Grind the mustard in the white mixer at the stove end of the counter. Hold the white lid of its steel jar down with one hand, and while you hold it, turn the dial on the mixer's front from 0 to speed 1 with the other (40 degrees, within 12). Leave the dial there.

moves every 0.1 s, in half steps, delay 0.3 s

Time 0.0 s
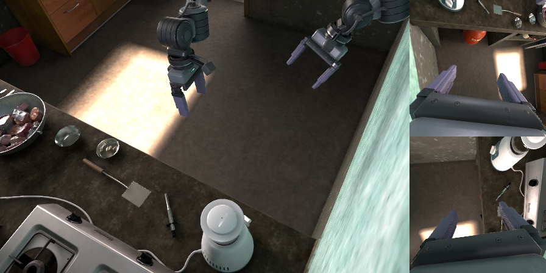C555 R471671398506598482457487411094e478638493 L552674422448585490437469571094e635625486

hold
B504499502
B514498506
B528497511
B541495515
B550494519
B556493522
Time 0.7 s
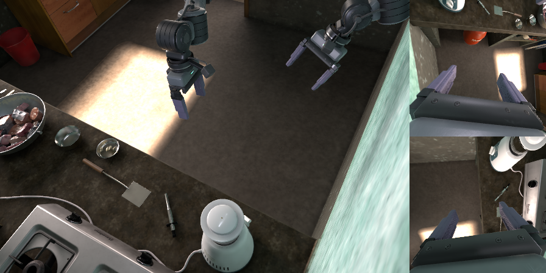C555 R470671395507598483458487410094e476638491 L551675419448585489436469571094e633625485

B558493523
B557493522
B552493520
B544494518
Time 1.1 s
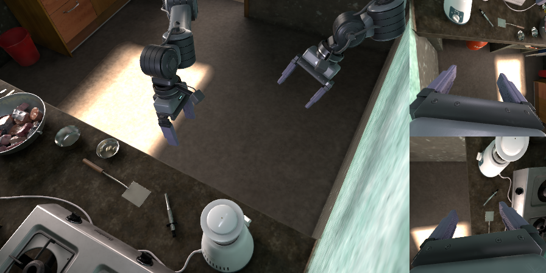C555 R463671371508598483464487408094e465638470 L542674401448584486432469567094e622625473

B533496514
B520498508
hold
hold
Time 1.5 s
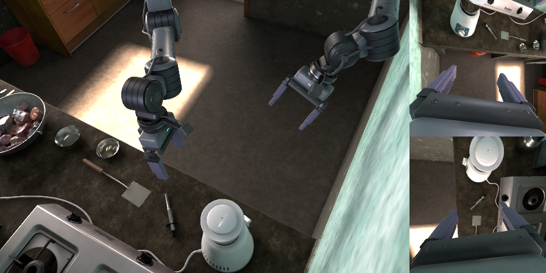C555 R458671349509598484469487406094e453638446 L535674383449584483428469562094e610625459

hold
hold
hold
hold
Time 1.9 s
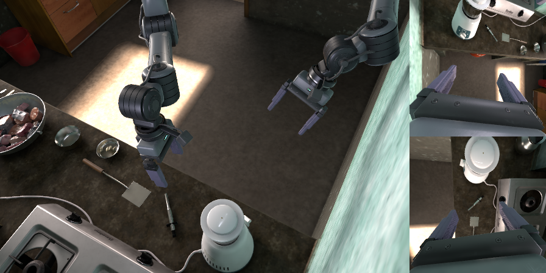C555 R458671346509598484470487405094e451638440 L535674381450585483428469562094e607625455

R500502500 L500502500
R500510500e500510500 L500510500e500510500
R500524500e500526500 L500524500e500526500
R500540500e500538500 L500540500e500538500
R500550500e502542502 L500550500e497542505
